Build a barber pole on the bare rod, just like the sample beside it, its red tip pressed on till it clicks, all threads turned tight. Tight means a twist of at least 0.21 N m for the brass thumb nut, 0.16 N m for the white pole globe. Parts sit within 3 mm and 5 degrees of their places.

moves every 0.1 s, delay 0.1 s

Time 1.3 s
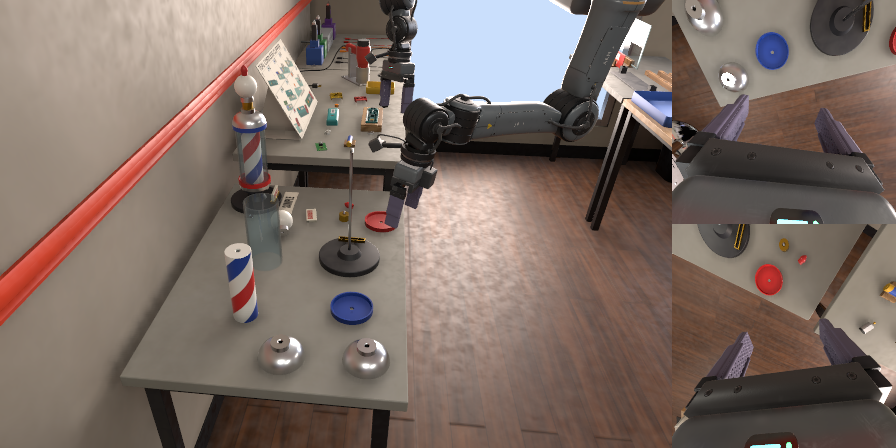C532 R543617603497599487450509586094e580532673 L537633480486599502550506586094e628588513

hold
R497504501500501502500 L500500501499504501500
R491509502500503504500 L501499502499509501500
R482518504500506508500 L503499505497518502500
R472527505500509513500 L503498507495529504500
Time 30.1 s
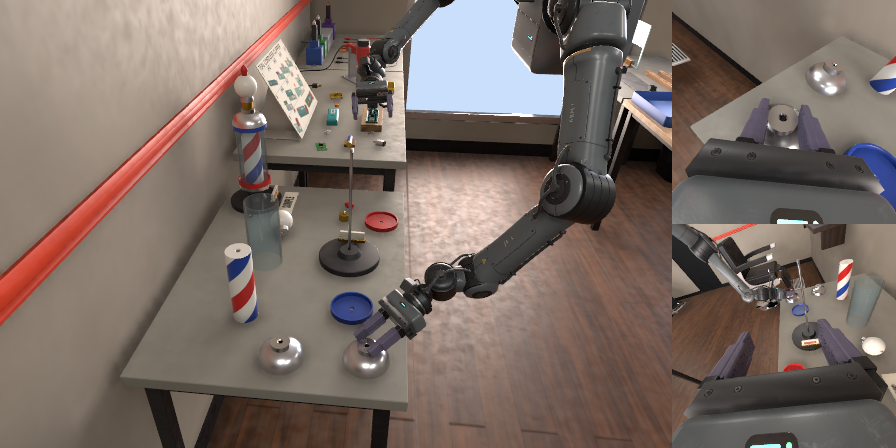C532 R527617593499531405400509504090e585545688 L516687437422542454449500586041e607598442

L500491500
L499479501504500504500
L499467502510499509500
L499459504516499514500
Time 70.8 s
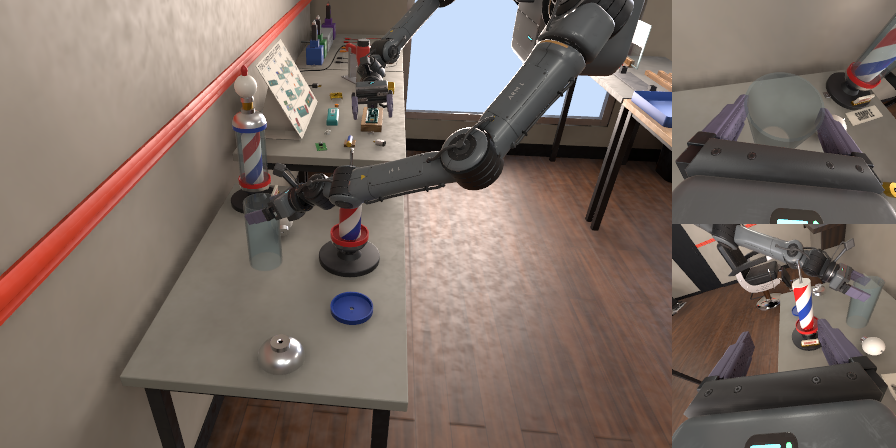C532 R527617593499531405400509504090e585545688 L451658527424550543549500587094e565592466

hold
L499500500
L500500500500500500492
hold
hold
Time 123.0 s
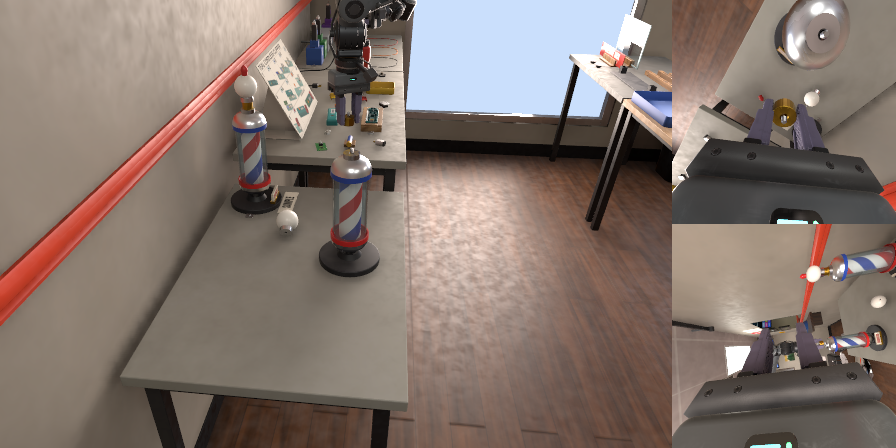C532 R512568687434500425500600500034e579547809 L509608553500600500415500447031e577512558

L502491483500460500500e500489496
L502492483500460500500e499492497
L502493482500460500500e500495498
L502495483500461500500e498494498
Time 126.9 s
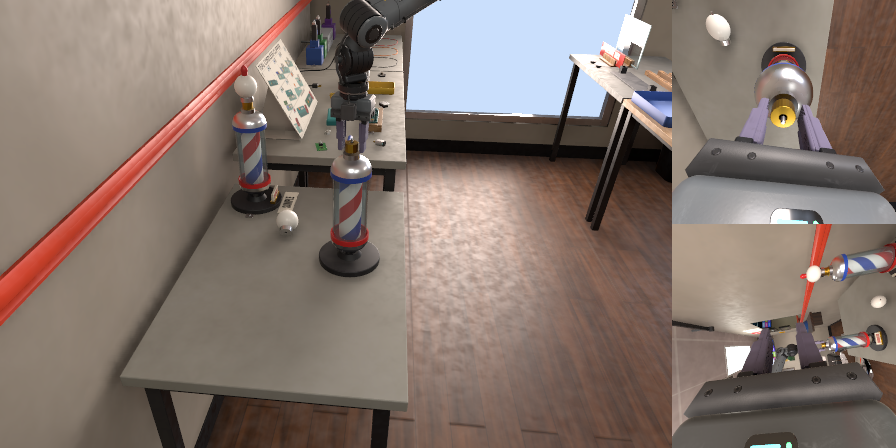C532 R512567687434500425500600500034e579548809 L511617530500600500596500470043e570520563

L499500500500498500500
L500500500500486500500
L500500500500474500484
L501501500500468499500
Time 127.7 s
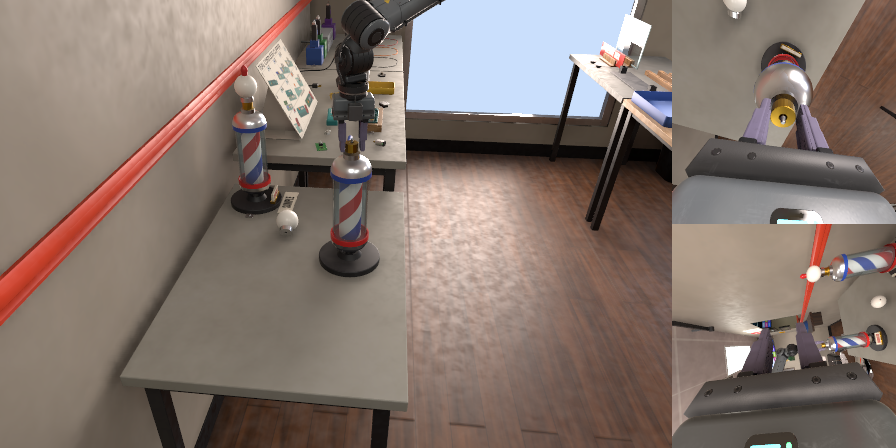C532 R512567687434500425500600500034e579548809 L510617530500600500600500497030e569521564

L501500500500552500500
L501500500500552500496
L501500500500552500500
L501500500500552500500
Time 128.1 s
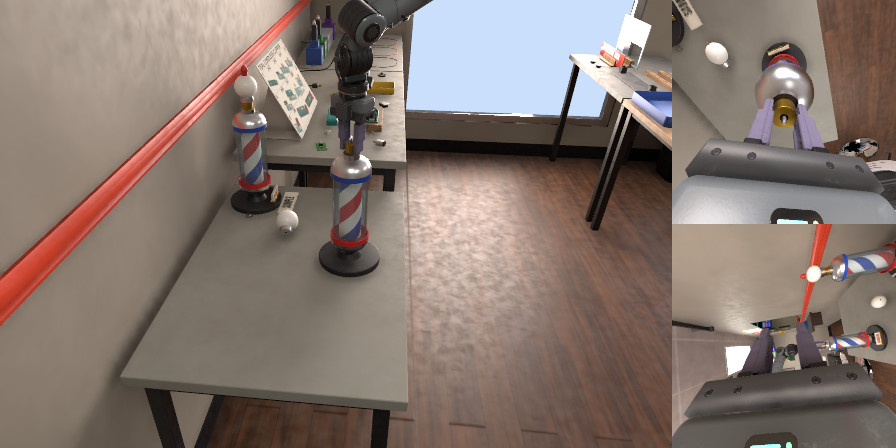C532 R512567687434500425500600500034e579548809 L510617530500600500568500426030e569517562

L501500500500552500500
L501500500500552500500
L501500499500552500500
L501500499500552500500
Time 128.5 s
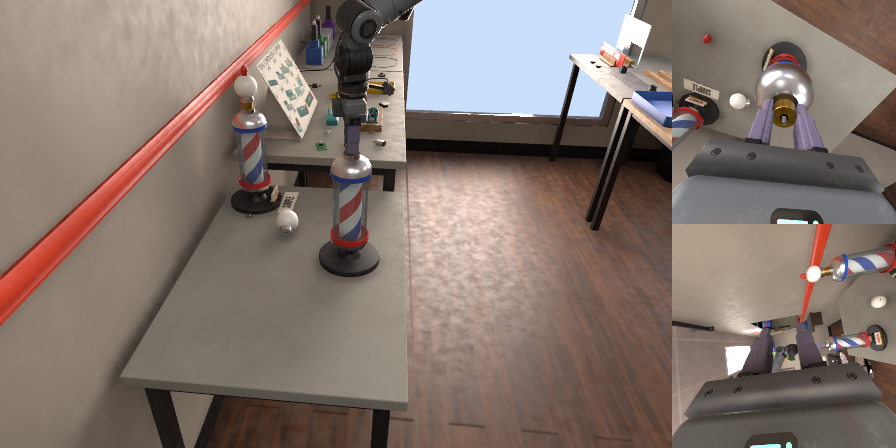C532 R512567687434500425500600500034e579548809 L510617530500600500494500400030e568514561

L501500499500552500500
L501500499500552500500
L501500499500552500500
L501500499500552500500
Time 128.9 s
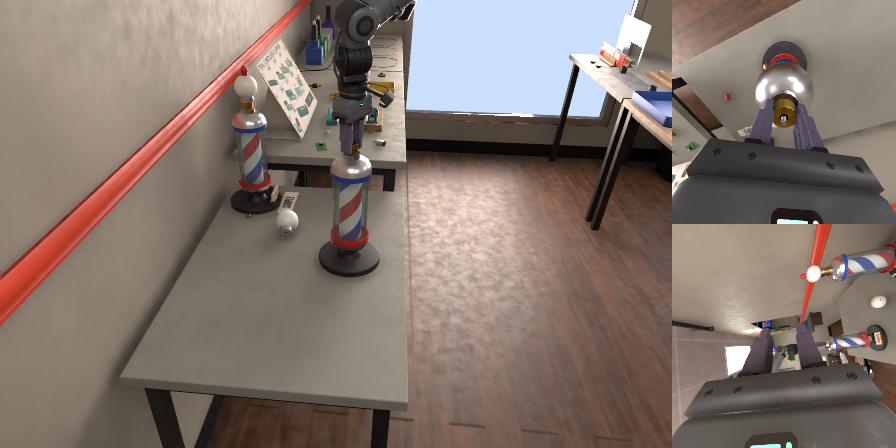C532 R512567687434500425500600500034e579548809 L510617530500600501424500435030e567511560

L501500499500552500500
L501500499499552500500
L501500499499552500500
L501500500500552500500
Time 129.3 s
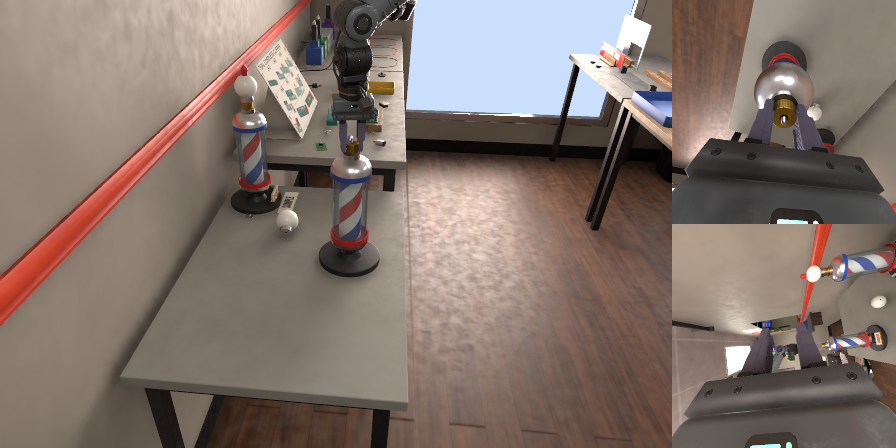C532 R512567687434500425500600500034e579548809 L510617530500600500400500509029e566509559

L501500500500552500500
L501500500500552500500
L501500500500552500500
L501500500500552500500
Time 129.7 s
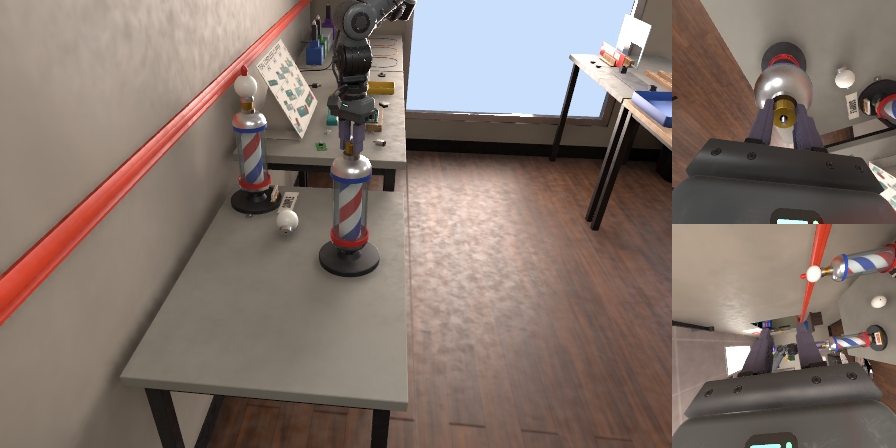C532 R512567687434500425500600500034e579548809 L510617530500600500437500577029e565507559

L501500500500552500500
L501500500500552500500
L501500500500552500513
L501500499500552500500
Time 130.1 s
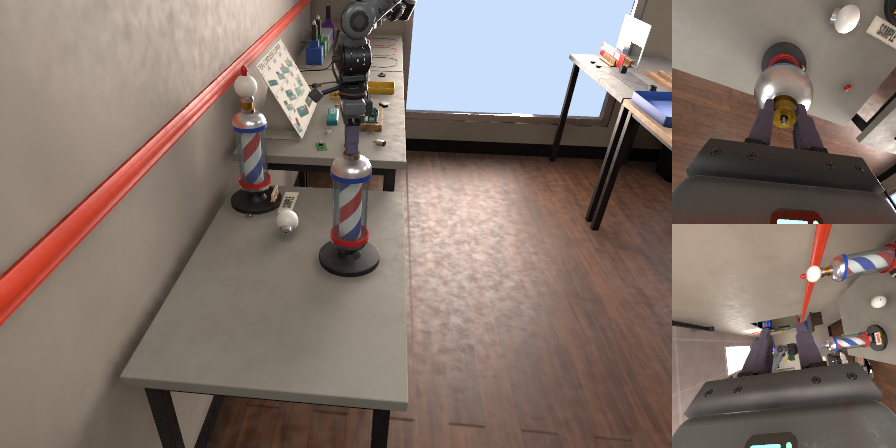C532 R512567687434500425500600500034e579548809 L510617530500600500511500599029e564505559

L501500499500549500500
L501500500500530500500
L500499500500510500500
hold
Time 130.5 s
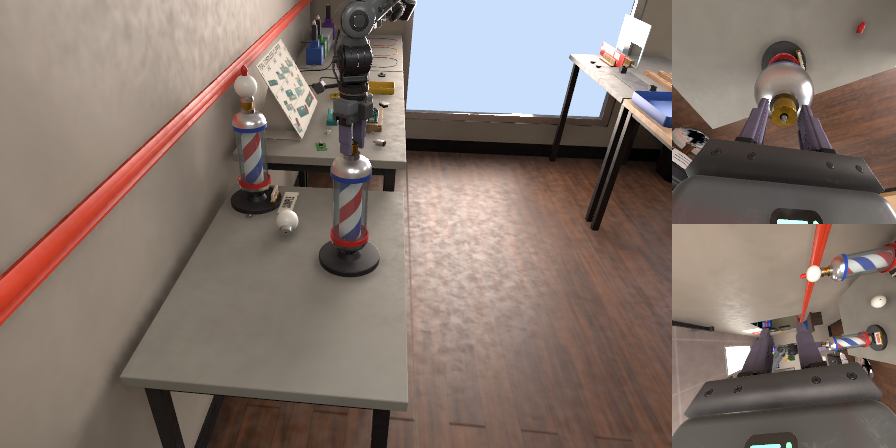C532 R512567687434500425500600500034e579548809 L511617530500600500563500578042e564504559

L500500500
hold
hold
L500500500500478500500
L500500500500456500500
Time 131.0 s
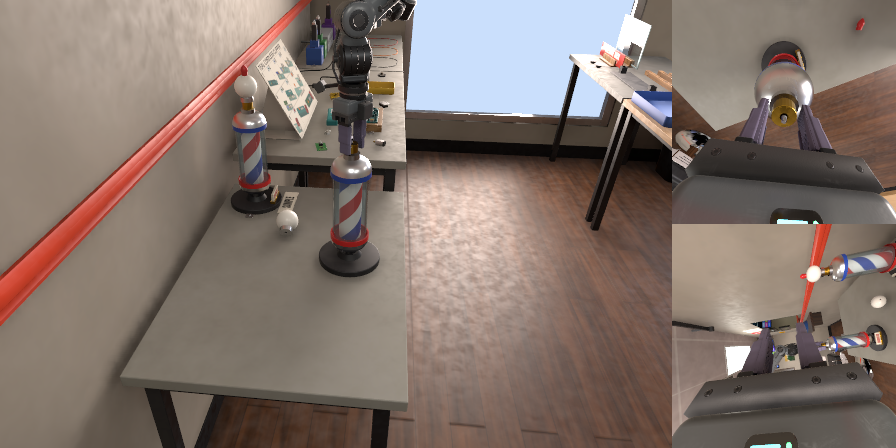C532 R512567687434500425500600500034e579548809 L511617530500600500559500581042e564504559

L500500500500448500500
L500500500500447500500
L499500500500448500500
L500500500500448500500
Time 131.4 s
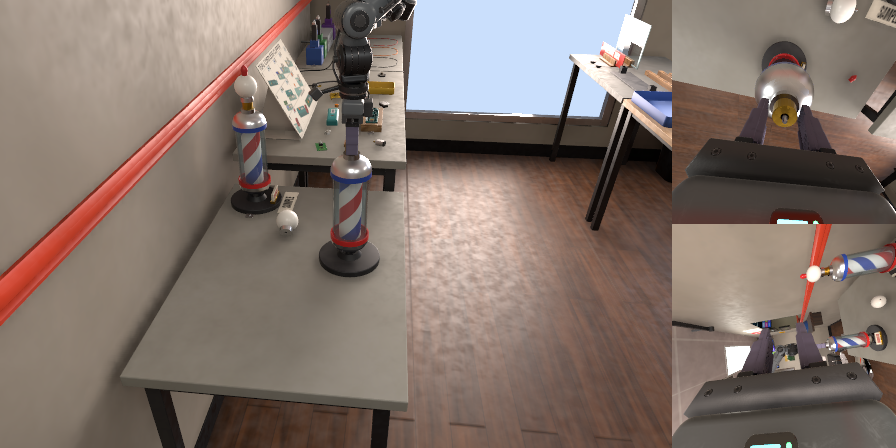C532 R512567687434500425500600500034e579548809 L511617530500600500484500599042e565506559

L500500500500448500500
L500500500500448500500
L499500501500448500500
L500500500500448500500
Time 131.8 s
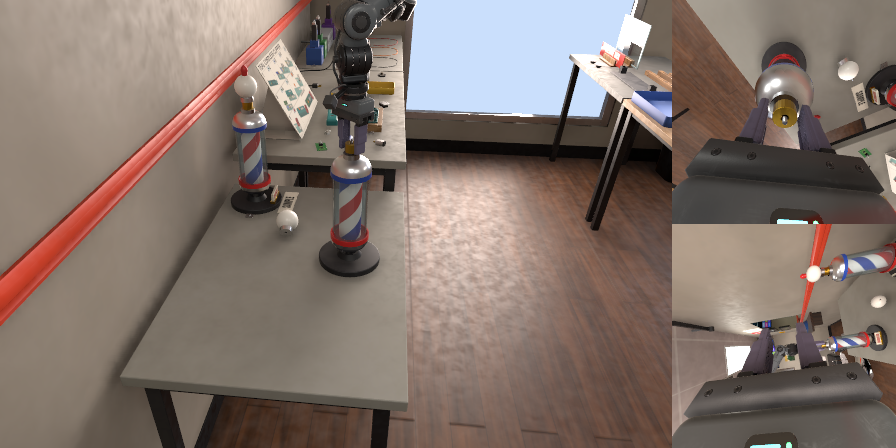C532 R512567687434500425500600500034e579548809 L511617530500600500418500558042e566508559

L500500500500448500500
L500500500500448500500
L500500500500448500500
L500500500500448500500
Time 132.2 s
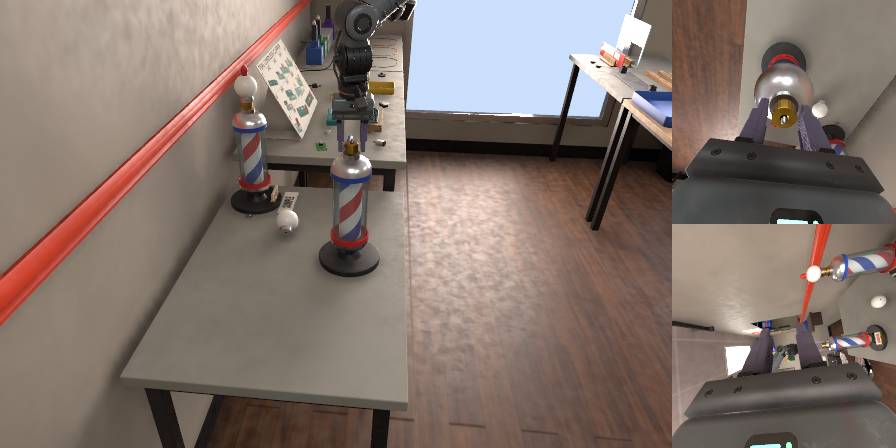C532 R512567687434500425500600500034e579548809 L510617530500600500402500482042e567510560

L500500500500448500500
L500500500500448500500
L500500500500448500500
L500500500500448500500
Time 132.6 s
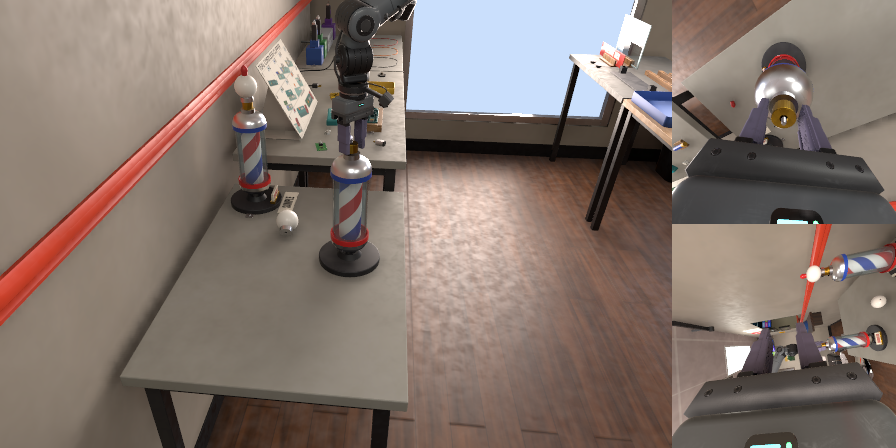C532 R512567687434500425500600500034e579548809 L510617530499600500445499417042e568513560

L500500500500448500500
L500501500501448500500
L500500500501448500500
L500500500500447500500
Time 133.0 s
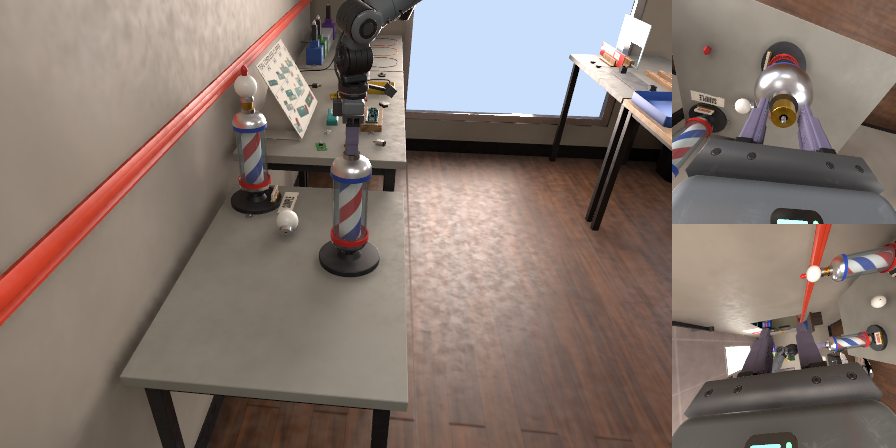C532 R512567687434500425500600500034e579548809 L510617530500600500522500402042e569516562

L501500500500448500500
L501500500500448500484
L500500500500448499500
L499500501500456499500
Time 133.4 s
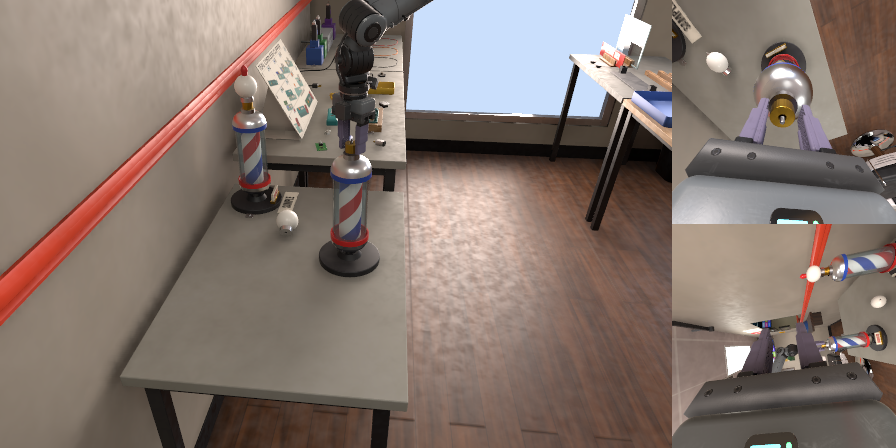C532 R512567687434500425500600500034e579548809 L511617530500600500585500448042e569520563

L499500500500492500500
L500500499500532501500
L501500499500549500500
L501500499500552500500
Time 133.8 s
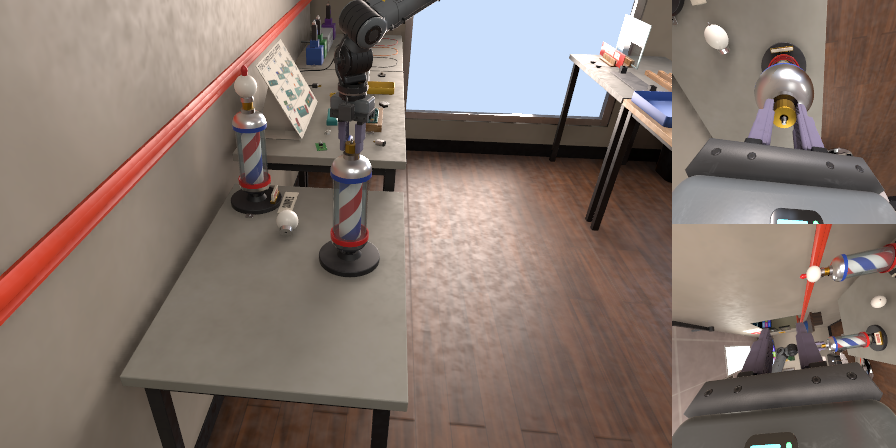C532 R512567687434500425500600500034e579548809 L510617530500600500582500443029e569519563

L501500499500552500500
L501500499500553500500
L501500499500553500500
L501500499500552500500
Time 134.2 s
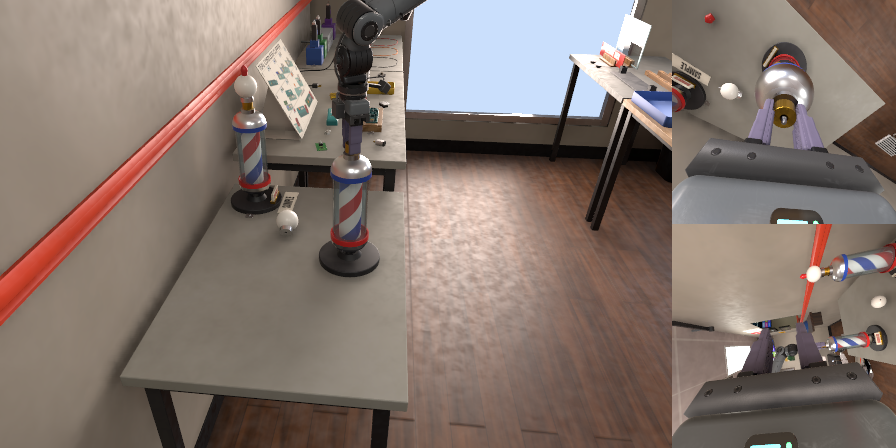C532 R512567687434500425500600500034e579548809 L510617530500600500516500401029e568516561

L501500499500552500500
L501500499500552500500
L501500499500552501500
L501500499500552501500
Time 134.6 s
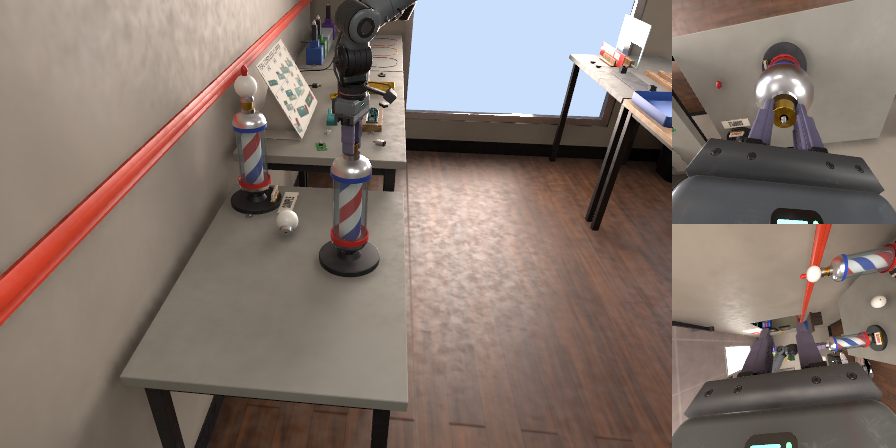C532 R512567687434500425500600500034e579548809 L510617530500600500441500419029e567512560

L501500499500552500500
L501500499500552500500
L501500499499552500500
L501500499499552500500
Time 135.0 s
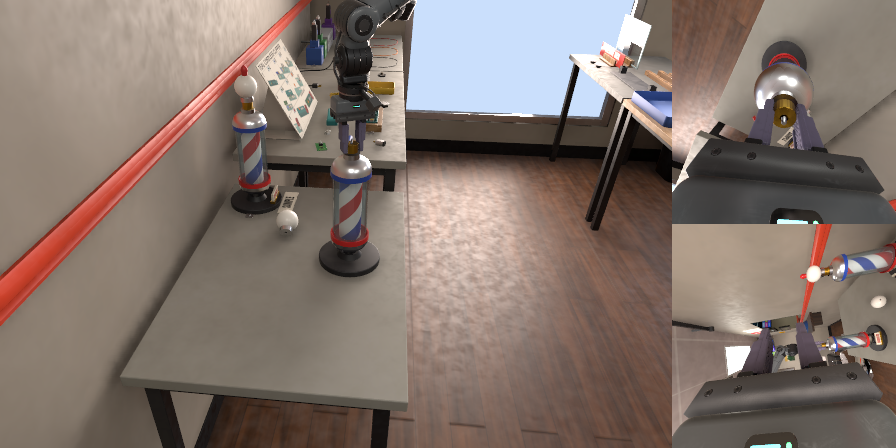C532 R512567687434500425500600500034e579548809 L510617530500600501401500486029e566510560

L501500499500552500500
L501500499500552500500
L501500499500552500500
L501500499500552500500
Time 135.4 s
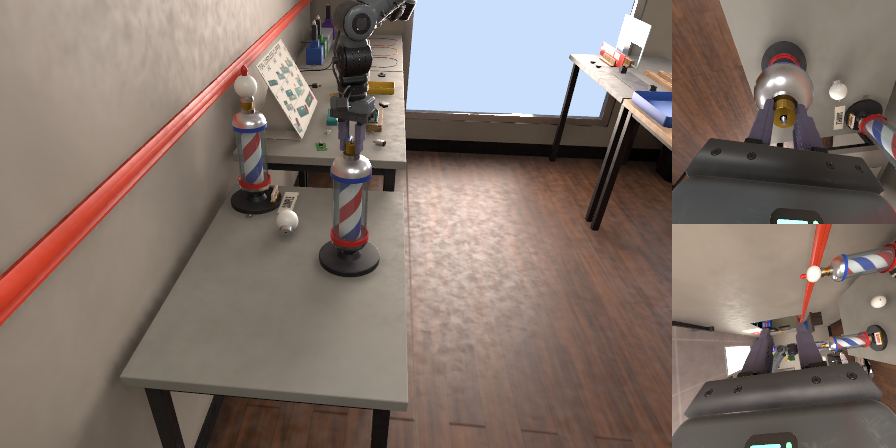C532 R512567687434500425500600500034e579548809 L510617530500600501421500561029e565508559

L501500499500552500500
L501500499500552500500
L501500499500552500500
L501500499500551500500
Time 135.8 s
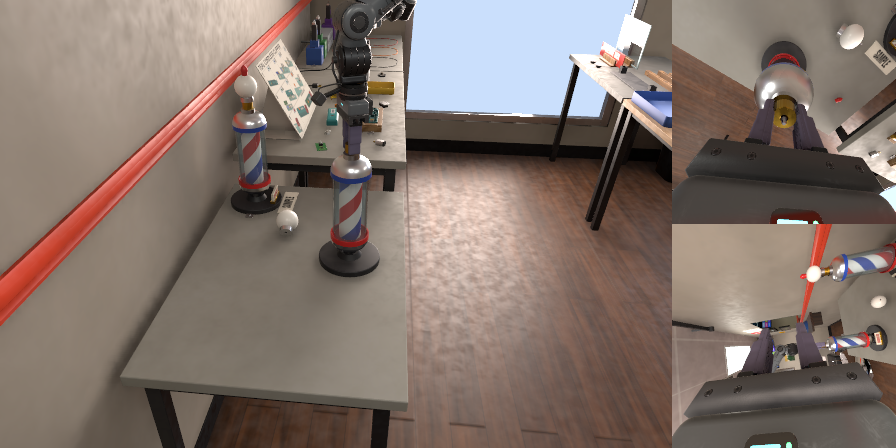C532 R512567687434500425500600500034e579548809 L510617530500600500489500599029e564506559

L501500499500551500500
L501500499500552500513
L501500499500552500500
L501500499500548500500
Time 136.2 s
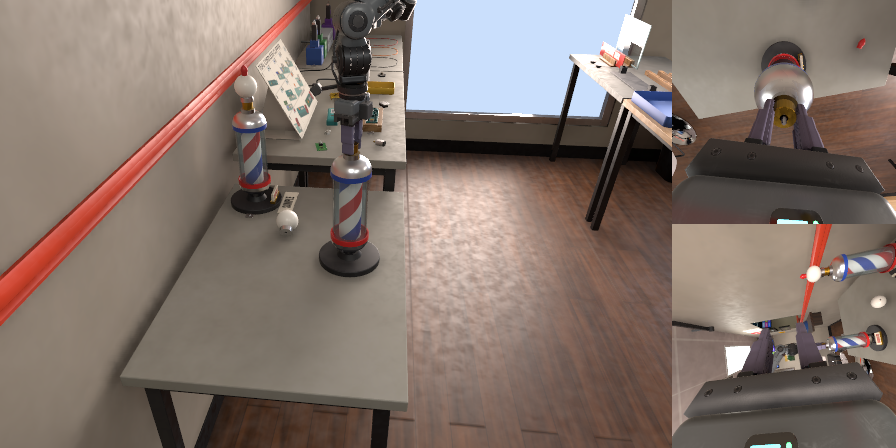C532 R512567687434500425500600500034e579548809 L510617530500600500563500578029e563504559

L500499500501530500500
L499499501501511500500
hold
hold
